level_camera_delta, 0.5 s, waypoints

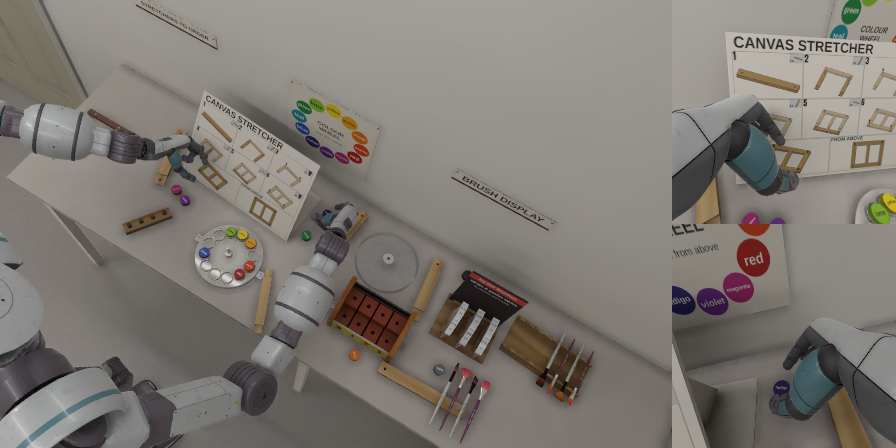R 146 1626 794, -36 78 52, 83 2 55, 30, tips 22 23 153, 22 93 154, 9 55 92. L -283 1550 892, 51 82 -26, -45 0 -89, 31, tips 21 -23 154, 22 -93 155, 9 -54 93. Base. Camera 1682, 9 90 42, 99 -10 0

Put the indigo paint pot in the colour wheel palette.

R502519503500502499500t500500500i500499500m500500500 L500500500500500500499t500500500i500500500m500500500 B500500500
